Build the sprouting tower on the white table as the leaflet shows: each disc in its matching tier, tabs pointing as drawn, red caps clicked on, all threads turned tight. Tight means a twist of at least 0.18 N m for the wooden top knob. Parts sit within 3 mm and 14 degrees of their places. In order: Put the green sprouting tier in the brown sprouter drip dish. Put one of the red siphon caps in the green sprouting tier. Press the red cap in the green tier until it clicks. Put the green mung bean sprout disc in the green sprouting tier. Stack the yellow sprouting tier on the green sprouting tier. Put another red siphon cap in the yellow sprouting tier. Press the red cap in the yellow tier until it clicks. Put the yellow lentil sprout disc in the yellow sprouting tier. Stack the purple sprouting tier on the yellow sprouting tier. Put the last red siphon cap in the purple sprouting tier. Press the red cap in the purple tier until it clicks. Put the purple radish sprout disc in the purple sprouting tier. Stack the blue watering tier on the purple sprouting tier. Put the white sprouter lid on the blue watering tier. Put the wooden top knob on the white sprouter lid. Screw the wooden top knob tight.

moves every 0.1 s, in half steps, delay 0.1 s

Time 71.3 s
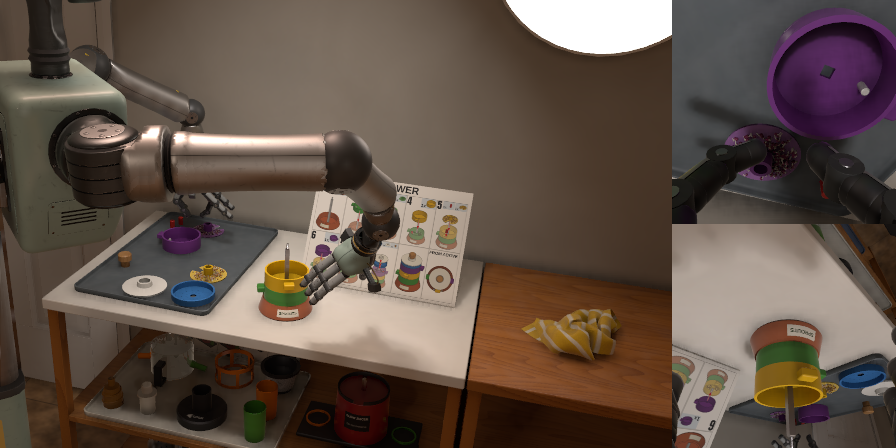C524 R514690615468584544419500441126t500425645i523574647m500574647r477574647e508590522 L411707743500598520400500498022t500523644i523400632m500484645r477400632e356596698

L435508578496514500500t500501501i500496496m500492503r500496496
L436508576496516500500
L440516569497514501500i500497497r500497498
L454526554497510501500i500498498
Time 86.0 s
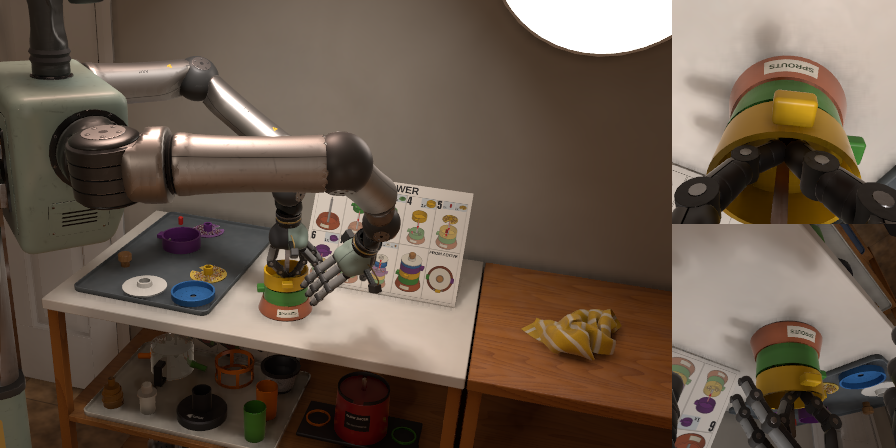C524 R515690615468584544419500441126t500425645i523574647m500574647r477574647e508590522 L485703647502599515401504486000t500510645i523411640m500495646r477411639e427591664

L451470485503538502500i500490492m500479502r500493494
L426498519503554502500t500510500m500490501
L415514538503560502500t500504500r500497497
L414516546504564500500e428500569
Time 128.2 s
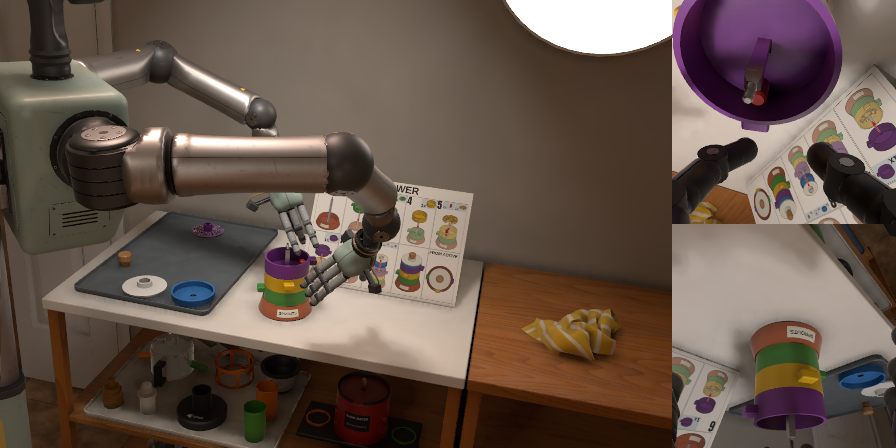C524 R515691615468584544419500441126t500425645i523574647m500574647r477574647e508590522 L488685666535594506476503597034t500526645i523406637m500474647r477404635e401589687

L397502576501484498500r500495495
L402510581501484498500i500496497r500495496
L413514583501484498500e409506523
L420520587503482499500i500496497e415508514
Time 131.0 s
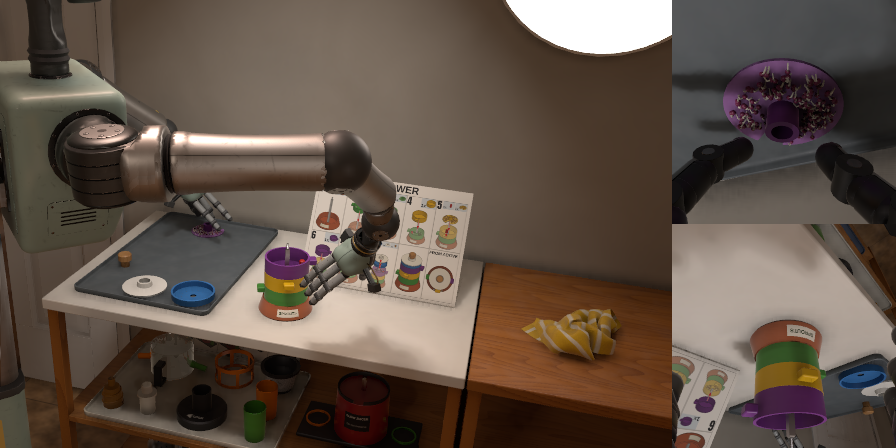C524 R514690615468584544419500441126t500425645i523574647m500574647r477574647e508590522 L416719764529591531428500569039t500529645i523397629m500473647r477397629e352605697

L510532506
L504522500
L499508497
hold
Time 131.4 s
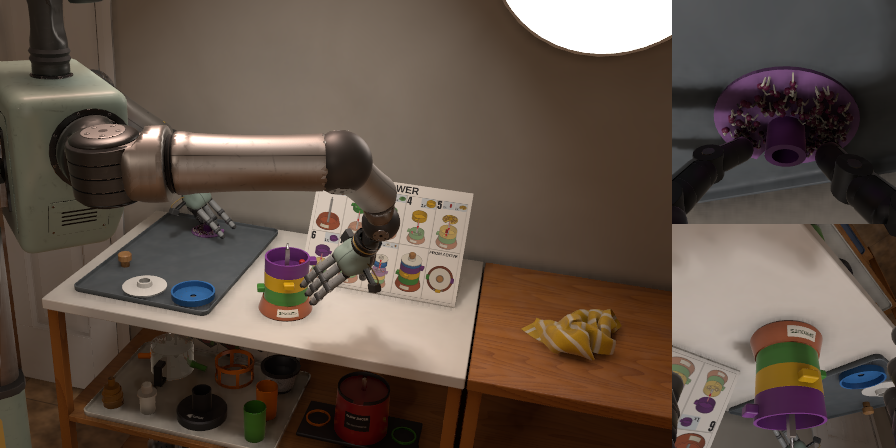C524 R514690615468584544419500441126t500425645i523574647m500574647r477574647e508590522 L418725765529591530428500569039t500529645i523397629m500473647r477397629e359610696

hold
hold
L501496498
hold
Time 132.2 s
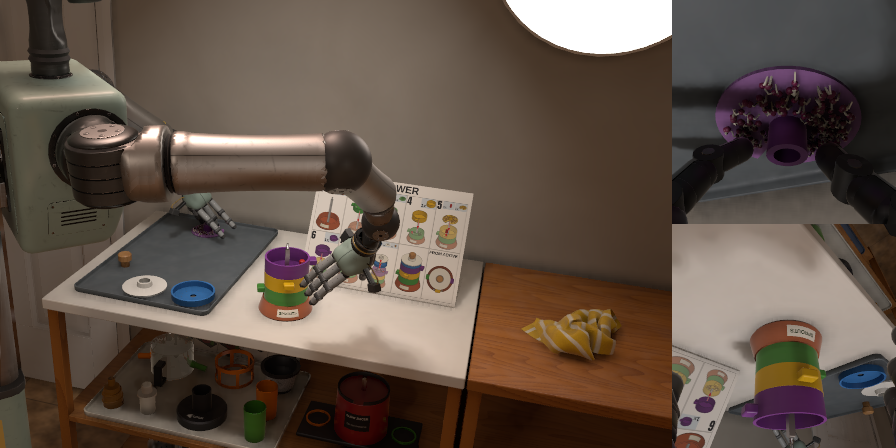C524 R514690615468584544419500441126t500425645i523574647m500574647r477574647e508590522 L418725765530591531428500569039t500529645i523397629m500473647r477397629e359610696

Lt500497500m500504499
Lt500493500m500508499
Lt500490500m500511500
Lt500494500m500504500
Lt500496499i500502502m500506498r500501501
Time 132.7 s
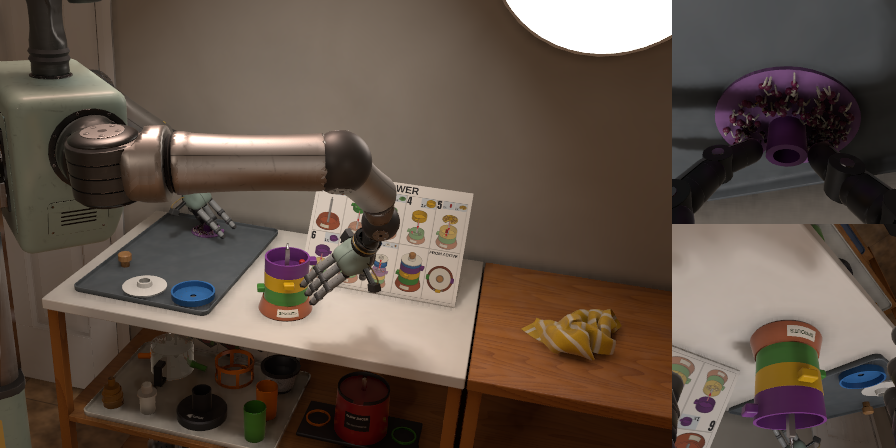C524 R514690615468584544419500441126t500425645i523574647m500574647r477574647e508590522 L418725765529591530428500569025t500523645i523397629m500480647r477397629e359610696

Lt500492497i500506505m500512495r500504503
Lt500487495m500519492r500506505
Lt500488496i500506505m500517494r500506505
L499484497i500506505r500506505
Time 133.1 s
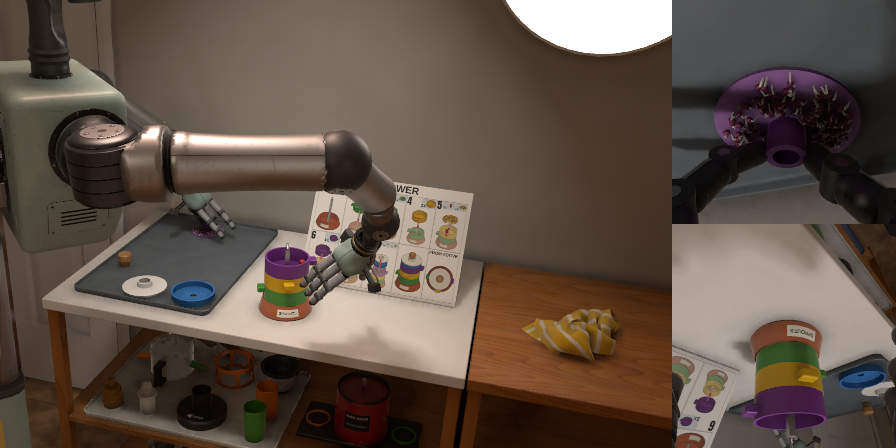C524 R514690615468584544419500441126t500425645i523574647m500574647r477574647e508590522 L418725765529591530428500569019t500520644i523402633m500483645r477402633e359610696

L499462497i500506505r500506505
L502442492i500507505m500517494r500507505
L506428485i500507505r500506504
L517428464500504500500
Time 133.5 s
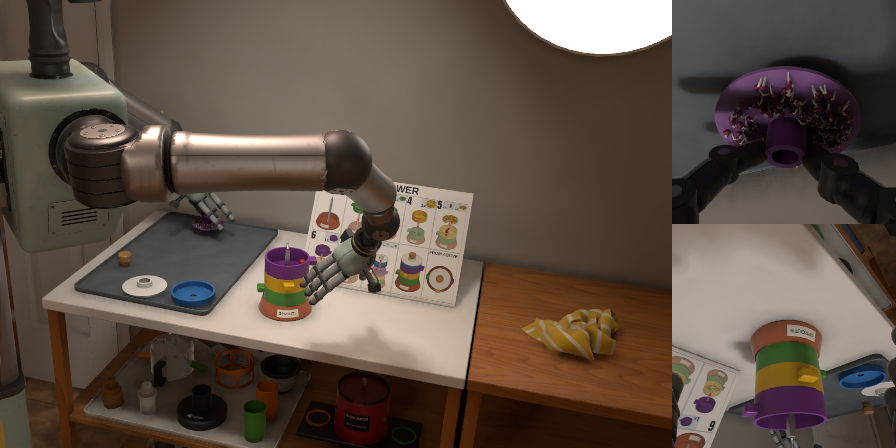C524 R514690615468584544419500441126t500425645i523574647m500574647r477574647e508590522 L419716764530590531428500569019t500520644i523409638m500483646r477409638e355606697

L535440434500508500500i500504502m500517493r500504502e479466504
L550454413499510502500i500501500r500504502e490474501
L557460404499512502500i500501500r500504502e497482501
L559462402500512500500i500503502r500505503e506484501
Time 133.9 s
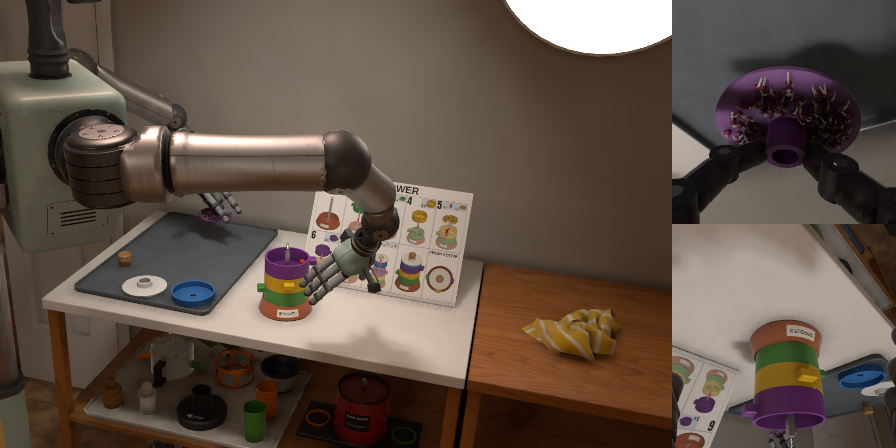C524 R514690615468584544419500441126t500425645i523574647m500574647r477574647e508590522 L427704750531591529432500573019t500520644i523413641m500483646r477414641e348599697

L557464401500512500500i500506503r500505503e515486502
L559462398500512500500e521484503
L559464398500512500500i500502501r500502501e527488505
L560462400500512500500i500502501e537488504
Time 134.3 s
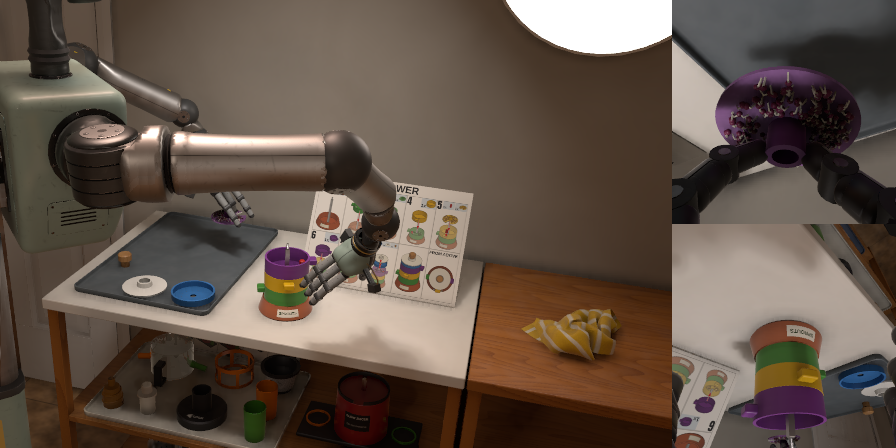C524 R514690615468584544419500441126t500425645i523574647m500574647r477574647e508590522 L440697729534590526439500579019t500520644i523419644m500483646r477419644e349595698

L558462399500512500500e544488505
L558462399498512499500e549484499
L558464399498512499500
L560462400500512500500
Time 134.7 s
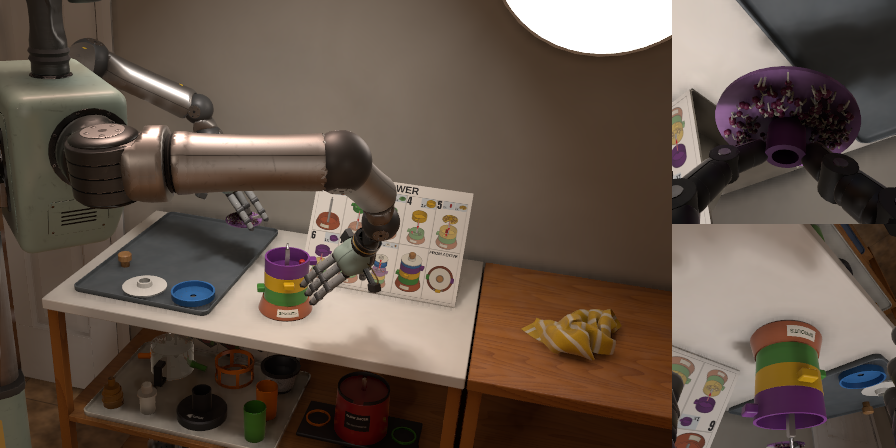C524 R514690615468584544419500441126t500425645i523574647m500574647r477574647e508590522 L453689707536590523446500584019t500520644i523420644m500483646r477420644e357592698

L557464401499512502500
L557464401500512500500e581480490
L557464401500512500500
L557462401500512500500
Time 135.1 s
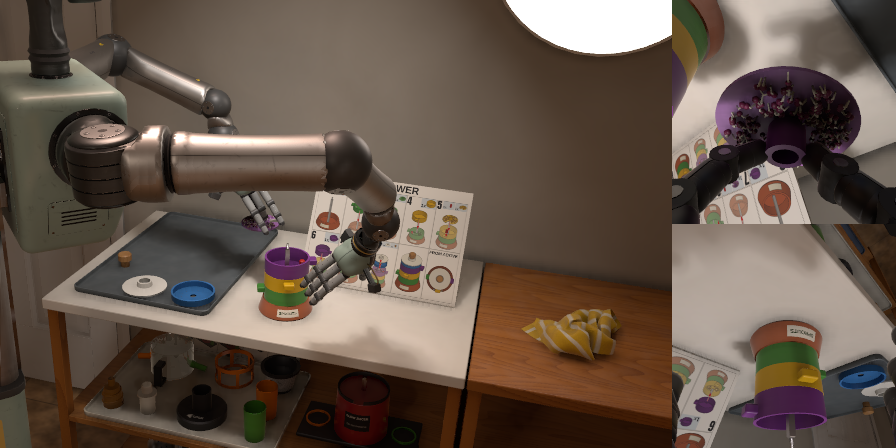C524 R514690615468584544419500441126t500425645i523574647m500574647r477574647e508590522 L466682686538590520454500589019t500520644i523420644m500483646r477420644e371589697

L558464399500512500500
L555474405500510500500
L551486414500508500500e586490465
L539496430
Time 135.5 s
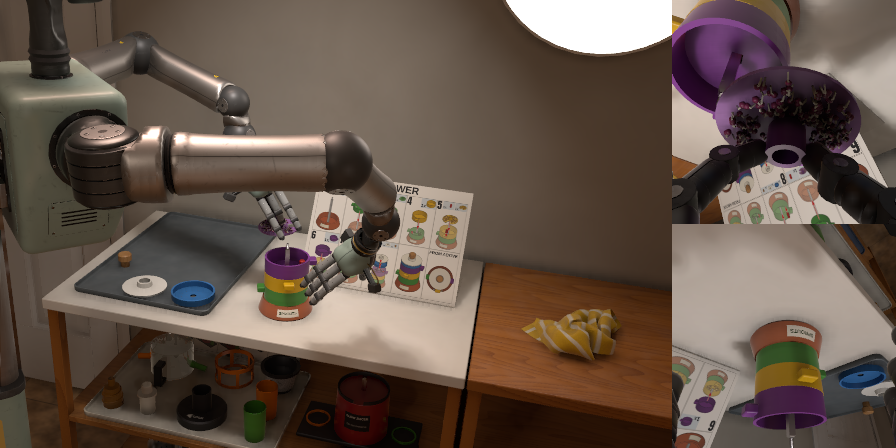C524 R514690615468584544419500441126t500425645i523574647m500574647r477574647e508590522 L478676665539591516461500592019t500520644i523420644m500483646r477420644e389585692

L528502449
L517504468
L505500487
hold
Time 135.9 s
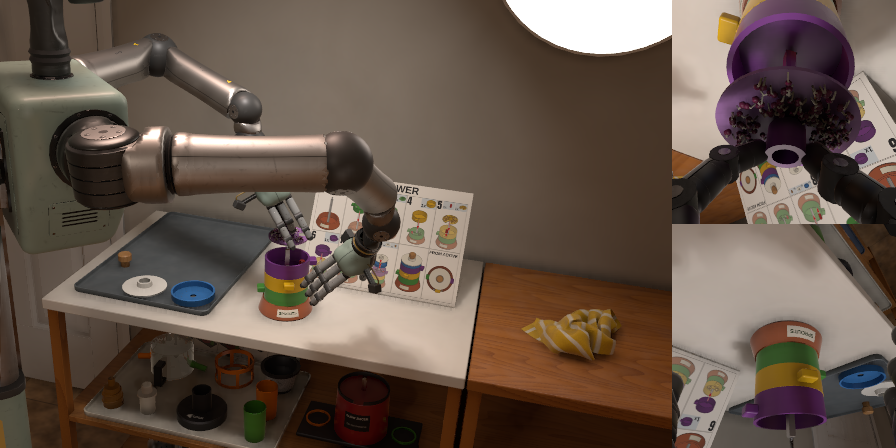C524 R515690615468584544419500441126t500425645i523574647m500574647r477574647e508590522 L484676656539591516462500593019t500520644i523420644m500483646r477420644e400585687

hold
hold
hold
hold
L497500498
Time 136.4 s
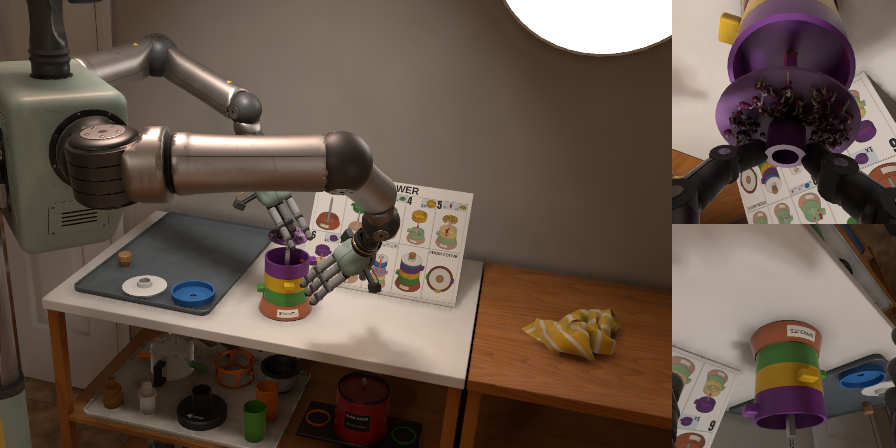C524 R514690615468584544419500441126t500425645i523574647m500574647r477574647e508590522 L484676656539591516462500593019t500520644i523420644m500483646r477420644e400585687

hold
L496500500
hold
hold
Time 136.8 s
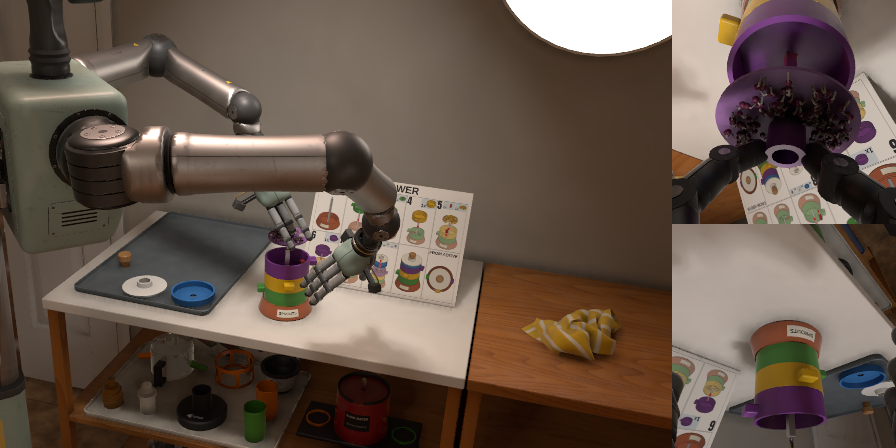C524 R514690615468584544419500441126t500425645i523574647m500574647r477574647e508590522 L484677656539591516462500593019t500520644i523420644m500483646r477420644e400585687

L497508501496508502500
L496522502492514502500
L495532504495510501500
L496536502
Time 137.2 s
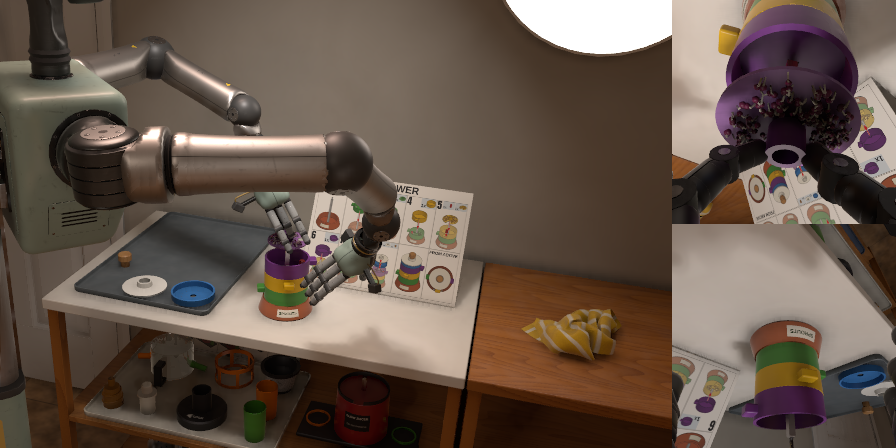C524 R514690615468584544419500441126t500425645i523574647m500574647r477574647e508590522 L483680656539592511468503595019t500520644i523420644m500483646r477420644e398587688

L498536499500502500500
L499532497
L499520497
hold
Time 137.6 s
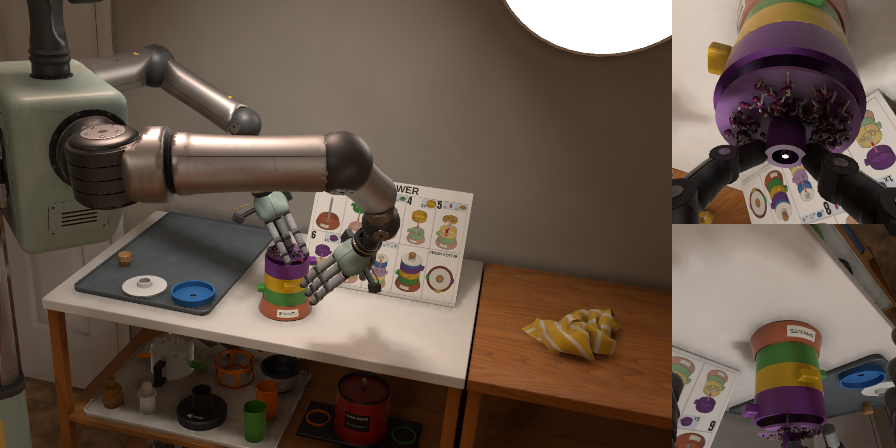C524 R514690615468584544419500441126t500425645i523574647m500574647r477574647e508590522 L484688656539592510469503595019t500520644i523420644m500483646r477420644e398592688

hold
hold
L496504500
L497512501e505504499
L498520499e508508498
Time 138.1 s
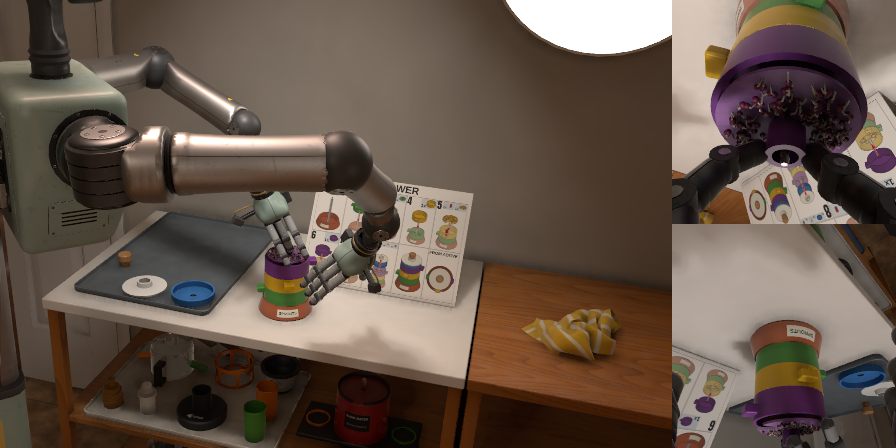C524 R514690615468584544419500441126t500425645i523574647m500574647r477574647e508590522 L483689657539592510469503595019t500520644i523420644m500483646r477420644e398593688

L498524499e508512495
L497528498
L498526499
L498524499
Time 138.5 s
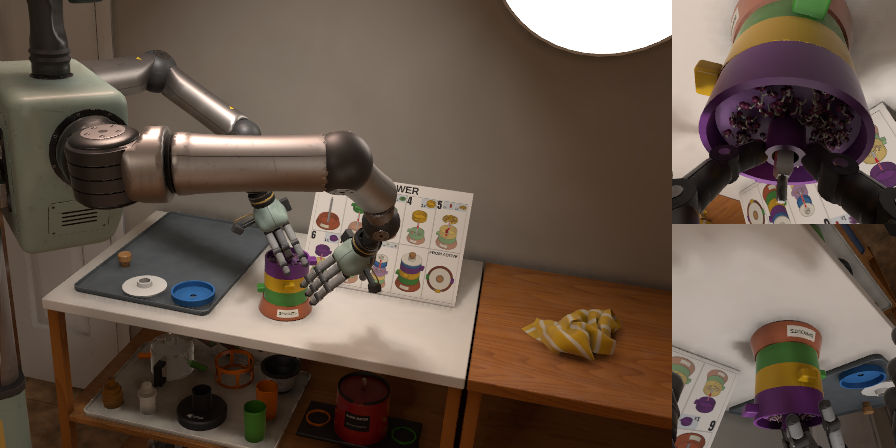C524 R514690615468584544419500441126t500425645i523574647m500574647r477574647e508590522 L483695657539592510469503595019t500520644i523420644m500483646r477420644e399595688

L498522499
hold
L498502499
hold
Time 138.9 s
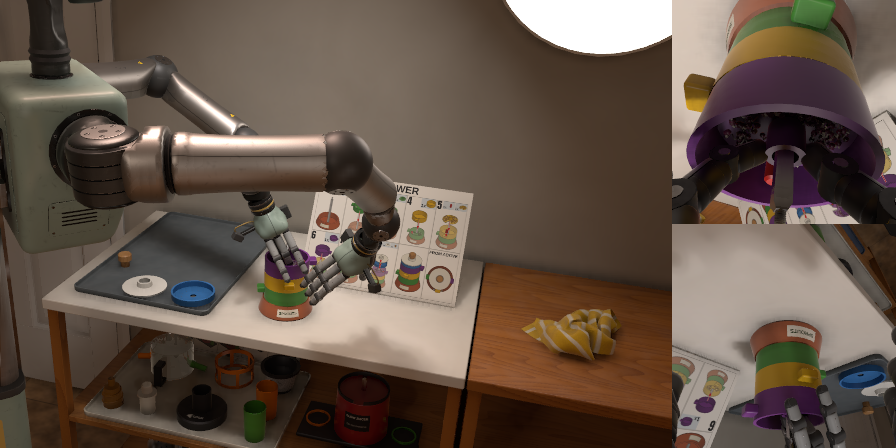C524 R514690615468584544419500441126t500425645i523574647m500574647r477574647e508590522 L484699657539592510469503595019t500520644i523420644m500483646r477420644e400598687

hold
Lt500495499m500509497
Lt500501500m500501500
L497496498m500499500
hold
L498498499t500501500m500499500
L498494499
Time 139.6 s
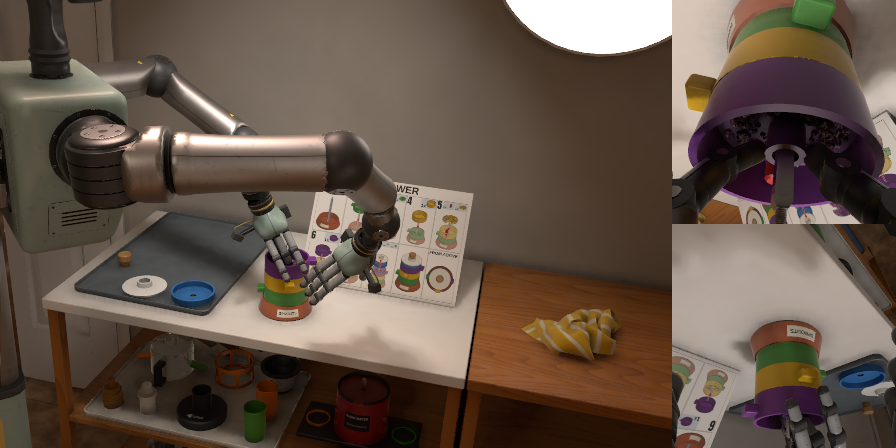C524 R514690615468584544419500441126t500425645i523574647m500574647r477574647e508590522 L483698657539592510469503595022t500522644i523420644m500481646r477420644e400598687

L498478499t500503500m500497500
L494458499
L475448492i500495497m500497500r500495497
L456448483i500487492m500498500r500488493
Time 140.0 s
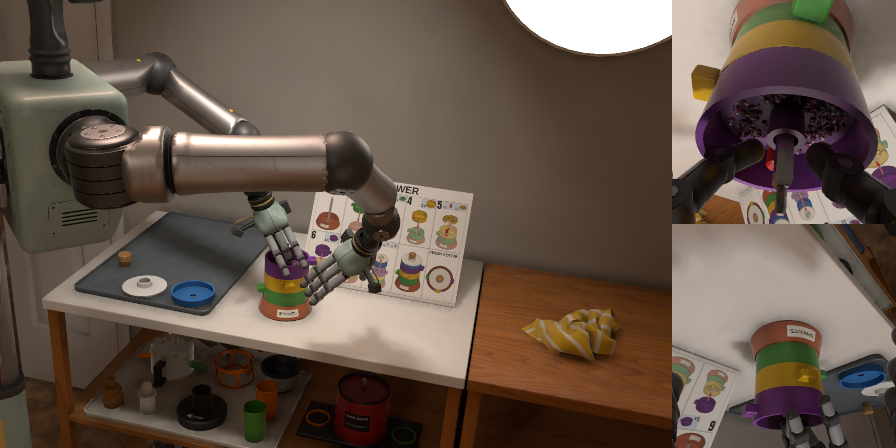C524 R514690615468584544419500441126t500425645i523574647m500574647r477574647e508590522 L483694657539592510469503595026t500524644i523420644m500479646r477420644e399595688

L454458484i500486492m500498500r500486492
L463472487t500501500i500487491r500487491e484482507
L479486492i500489492r500491493e496488502
Li500495496
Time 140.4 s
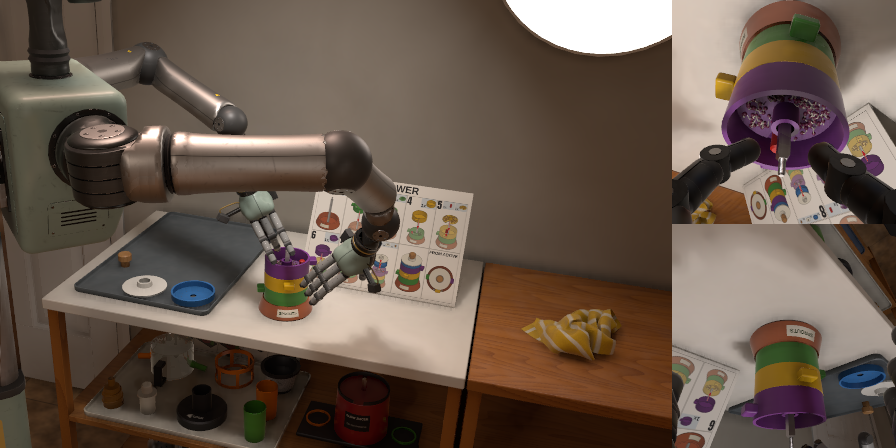C524 R514690615468584544419500441126t500425645i523574647m500574647r477574647e508590522 L474685654539591510469503595030t500525644i523405636m500477646r477406636e393590691

L498500499
Li500496496r500495496
Lt500502500i500496497m500498500
Lt500506500m500494500
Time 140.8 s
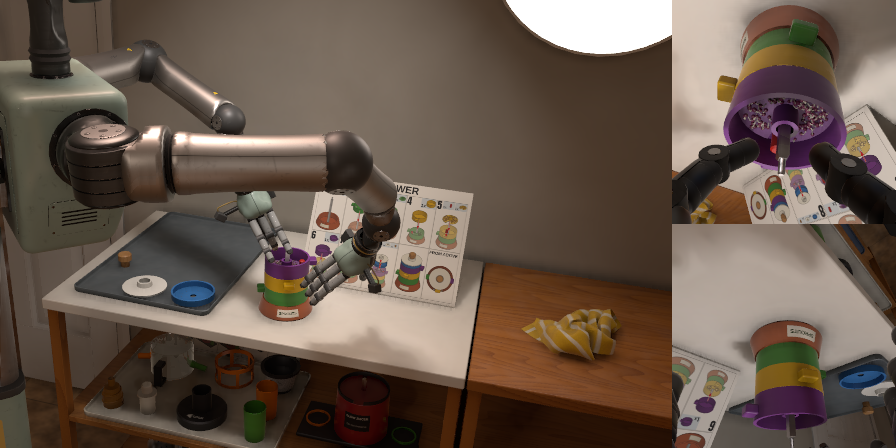C524 R515690615468584544419500441126t500425645i523574647m500574647r477574647e508590522 L474685654539592510469503595031t500525644i523401632m500477646r477403634e393590691

Lt500509500m500491500r500496496
Lt500511500m500489500r500497497
Lt500512500m500488500r500497497
Lt500513500m500488500
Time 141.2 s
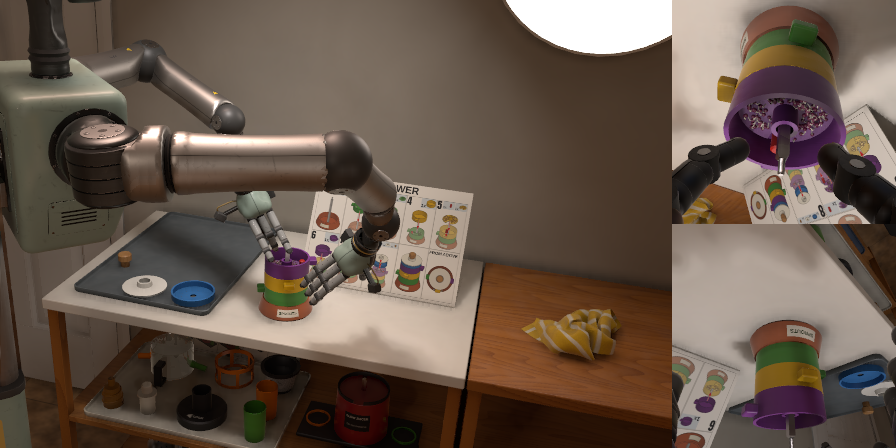C524 R514690615468584544419500441126t500425645i523574647m500574647r477574647e508590522 L474685654539592510469503595046t500532644i523398629m500469647r477400632e393590691

Lt500513500m500488500
Lt500513500m500488500
Lt500513500m500488500r500496496
Lt500513500m500488500
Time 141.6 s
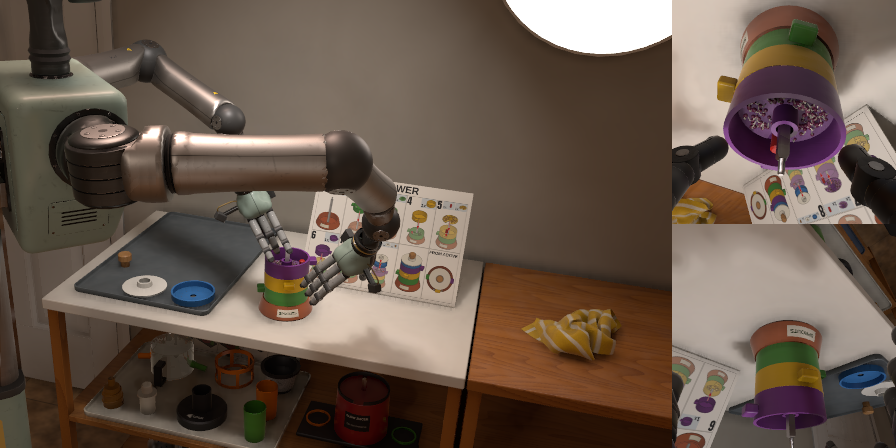C524 R514690615468584544419500441126t500425645i523574647m500574647r477574647e508590522 L474685654539592510469503595073t500546645i523397629m500455647r477400632e393590691

Lt500512500m500488500
Lt500511501m500488500
Lt500510501m500488500
Lt500514500m500488500
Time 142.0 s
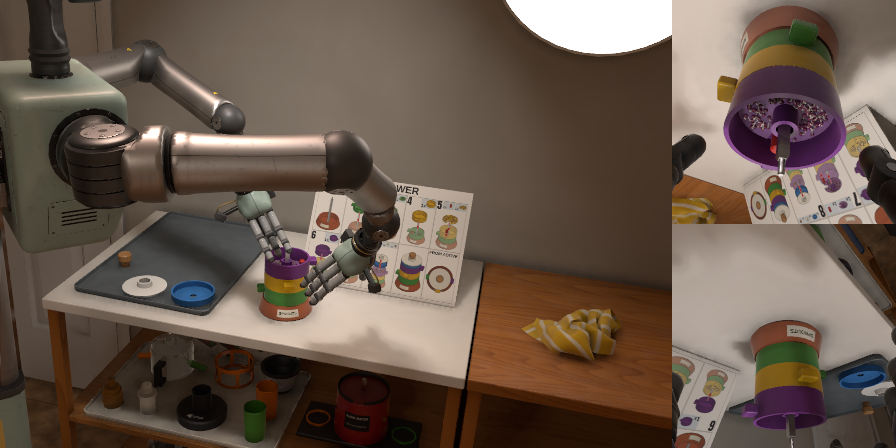C524 R514690615468584544419500441126t500425645i523574647m500574647r477574647e508590522 L474685654539592510469503595101t500560645i523397629m500440647r477400632e393590691

Lt500514499m500489499
Lt500510499
Lm500497500
L494500499t500497500m500504500
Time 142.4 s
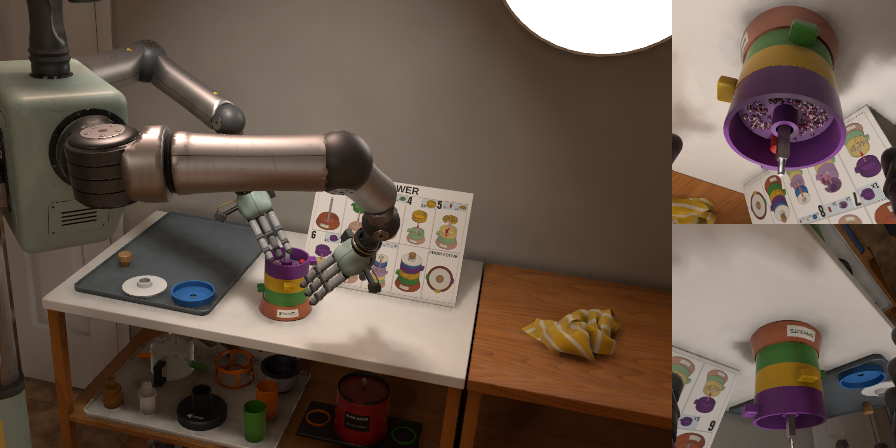C524 R514690615468584544419500441126t500425645i523574647m500574647r477574647e508590522 L474685654539592510469503595126t500574645i523397629m500427646r477400632e393590691

L480506502
L463516503500498500500t500496500
L445524507501494498500
L431530506501494498500
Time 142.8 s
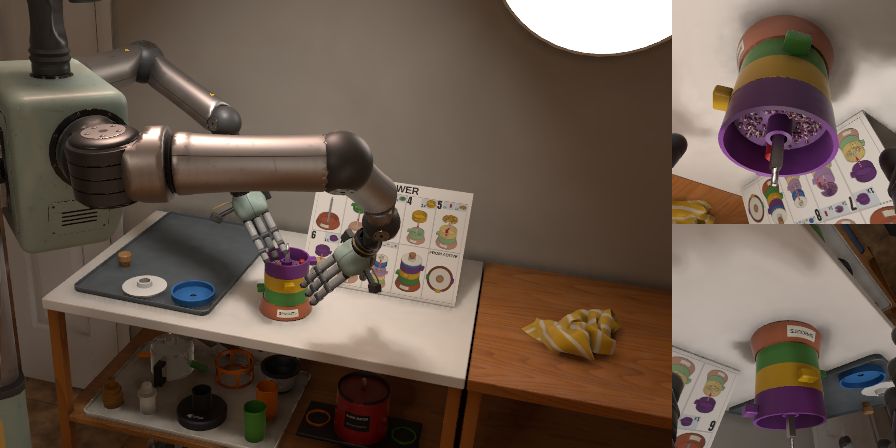C524 R515690615468584544419500441126t500425645i523574647m500574647r477574647e508590522 L470687654539592510468503595122t500571645i523397629m500431647r477400632e390591692

L423534508501494498500
L417536511503494499500e443520517
L415536510503494499500e441518513
L416538508502494501500
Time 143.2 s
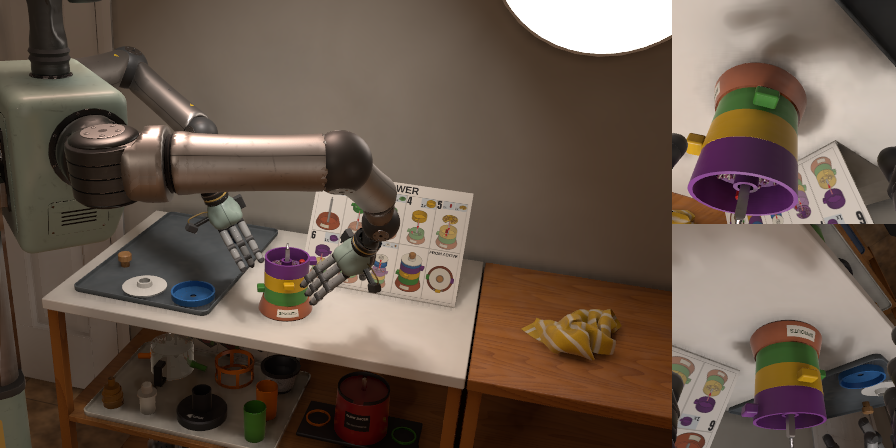C524 R514690615468584544419500441126t500425645i523574647m500574647r477574647e508590522 L454694656539591513464502593122t500570645i523397629m500431646r477400632e379595696

L415540510502492501500
L418536509501492498500
L418538509501494498500
L425540509503496499500
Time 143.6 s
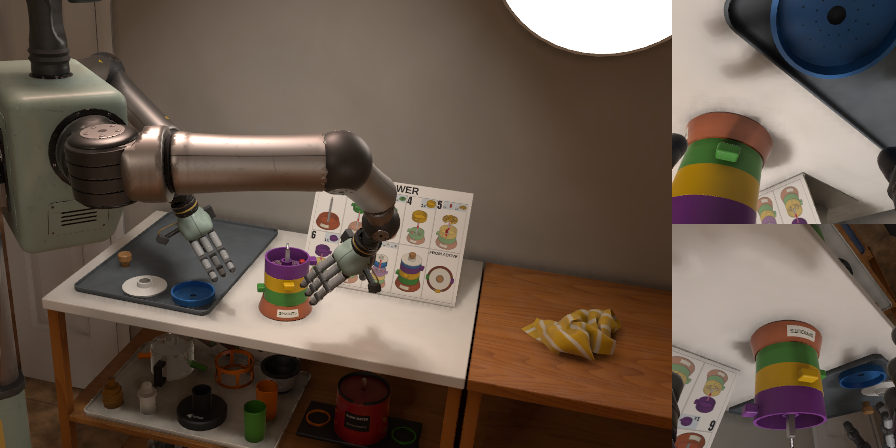C524 R514690615468584544419500441126t500425645i523574647m500574647r477574647e508590522 L436703659538591516459501591122t500570645i523397629m500431646r477400632e363601698

L440544506502496501500
L460542501500496500500e456526495
L479534499e475524495
L491524499
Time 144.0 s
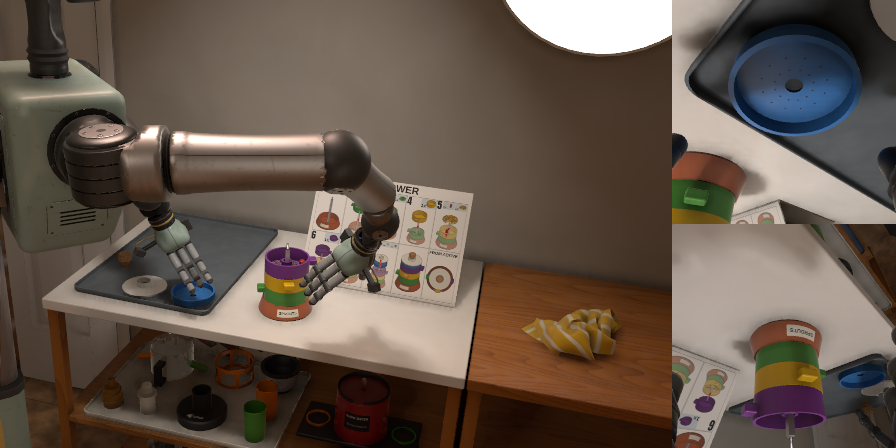C524 R514690615468584544419500441126t500425645i523574647m500574647r477574647e508590522 L423712660538591519456500590122t500570645i523397629m500431646r477400632e349606697

hold
hold
hold
L505516503
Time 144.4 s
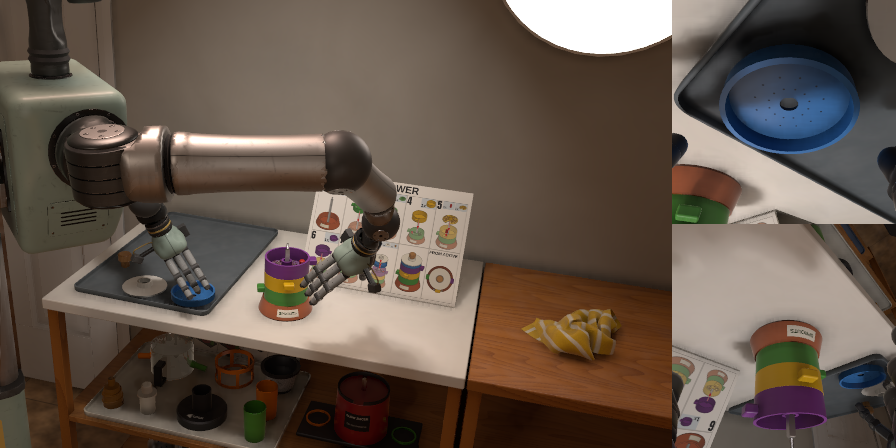C524 R514690615468584544419500441126t500425645i523574647m500574647r477574647e508590522 L423715660538591519455500590122t500570645i523397629m500431646r477400632e348608696

L511534509
L509540508
L504536505
L502528501
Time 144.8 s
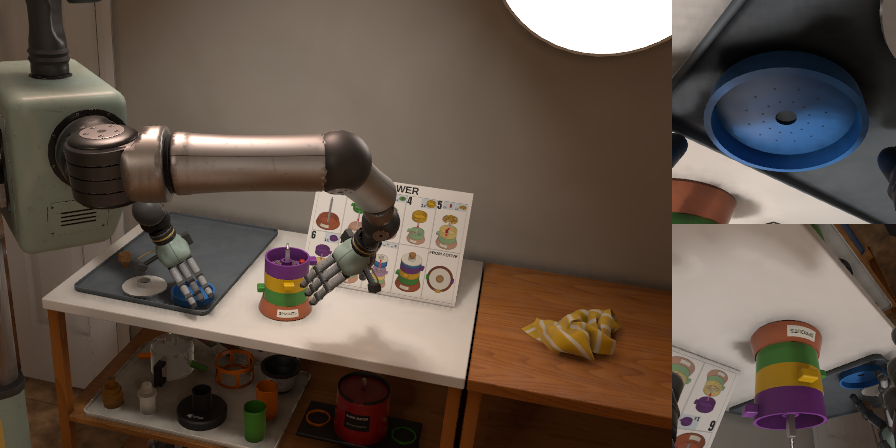C524 R514690615468584544419500441126t500425645i523574647m500574647r477574647e508590522 L424722662538591519455500590122t500570645i523397629m500431646r477400632e351611696

L498520499
L499512497
hold
hold
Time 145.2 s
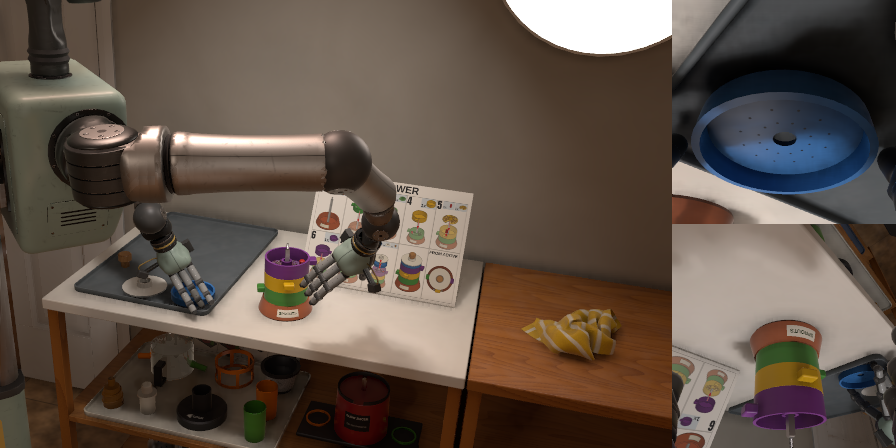C524 R514690615468584544419500441126t500425645i523574647m500574647r477574647e508590522 L425726662538591519456500590122t500570645i523397629m500431646r477400632e352613695

hold
Lt500497500m500504500r500497497
Lt500493500m500508500
Lt500490500m500510500
Lt500490500m500505500r500497497
Lm500505500
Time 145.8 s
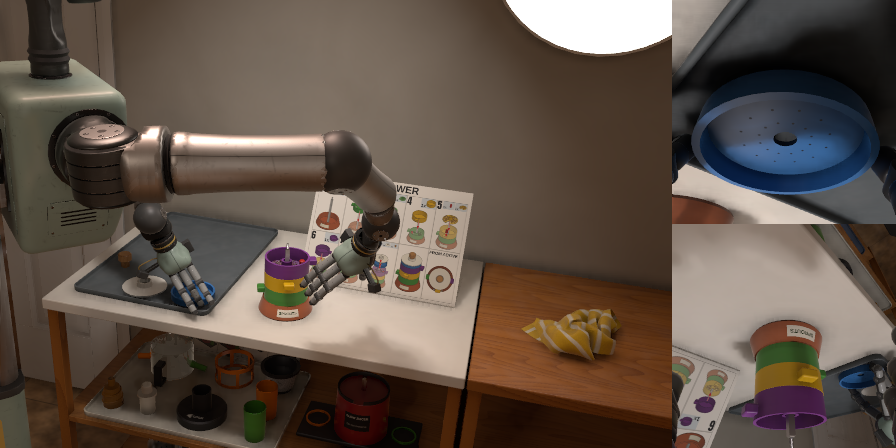C524 R514690615468584544419500441126t500425645i523574647m500574647r477574647e508590522 L425726662538591519456500590107t500563645i523397629m500439646r477401632e352613695

Lt500500501i500501501m500511502r500497498
Lt500494502i500506505m500523502r500501500
Lt500487503m500531501r500504503
L498488499t500484503i500506505m500526501r500506505
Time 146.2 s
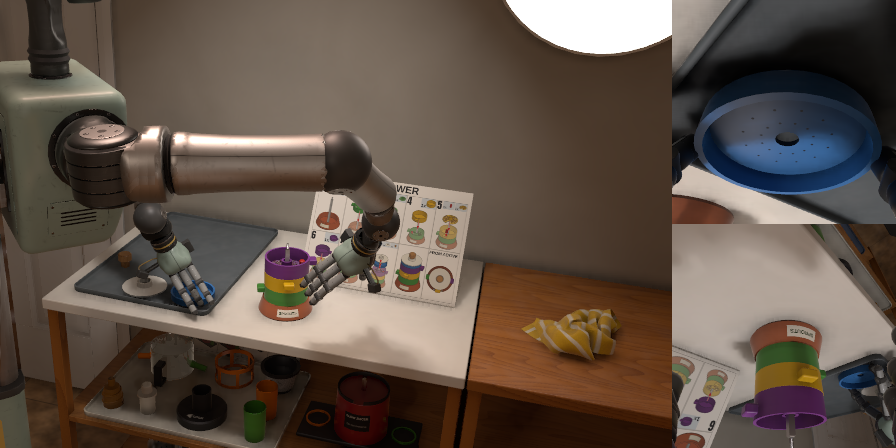C524 R514690615468584544419500441126t500425645i523574647m500574647r477574647e508590522 L425726662538591519456500590104t500564645i523400631m500442647r477401632e352613695

L498468499t500479502i500506505m500527499r500506505
L501448498i500506505r500507505
L504434498i500507505r500506504e495468504
L519428495t500481502m500529500r500505504e518466506
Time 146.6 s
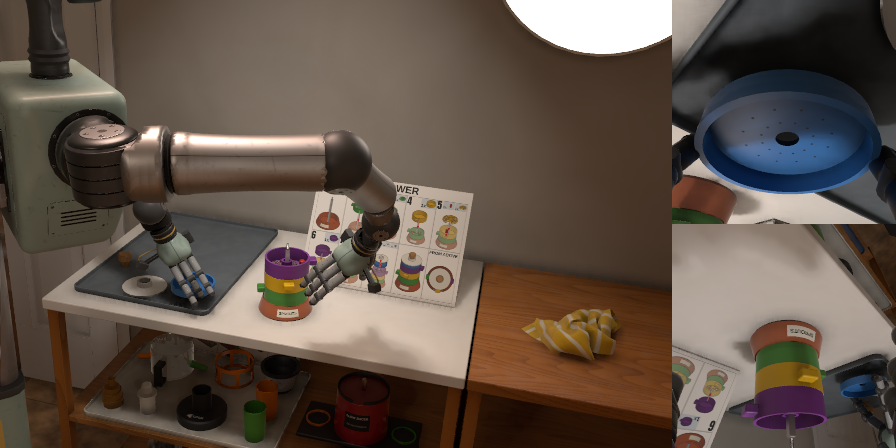C524 R514690615468584544419500441126t500425645i523574647m500574647r477574647e508590522 L425719662538591518456500590103t500563646i523407637m500442647r477409638e350611696

L541424494r500506504
L562422493i500504502m500530500r500505503
L578424491i500504503r500502501
L585426490i500505503r500501500
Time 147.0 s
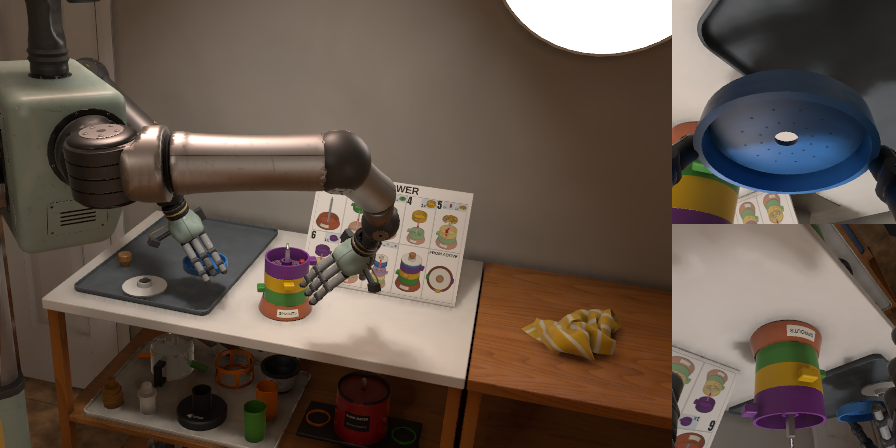C524 R514690615468584544419500441126t500425645i523574647m500574647r477574647e508590522 L435703661538591518456501590103t500563646i523413641m500442647r477415642e356604697

L586424489r500501501e598458491
L586424489i500500499r500503501e593452488
L583426489i500500499
L585432490i500501500r500499499
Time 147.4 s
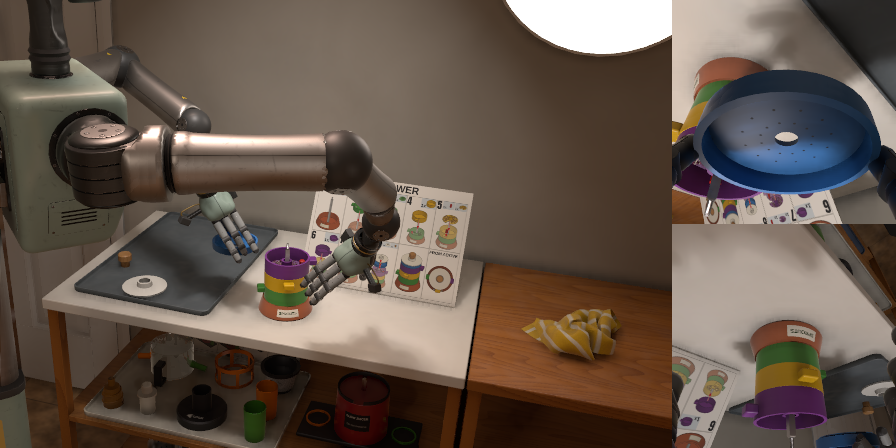C524 R514690615468584544419500441126t500425645i523574647m500574647r477574647e508590522 L453687660538591518456500590103t500563645i523416643m500442647r477417643e375595696

L591436489i500505502r500502501
L591456489i500506503r500504502
L588486490r500504502
L571508491e561502471
